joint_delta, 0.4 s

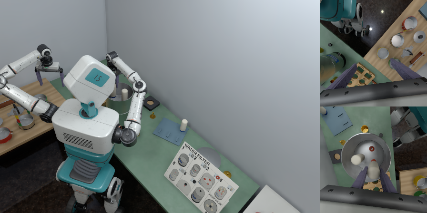R joints 111 -4 -93 56 -70 98 -162, 500 47 337, 0 0 -100, -67 74 0, 44. L joints 10 116 19 113 -54 104 -131, 302 387 406, 0 0 -100, -32 95 0, 128. Torso joints 352. Base. Camera -756 -521 1586, 69 11 -72, 28 -95 11

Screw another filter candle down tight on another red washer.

R467517486547480460522492 L501500500500500500500500
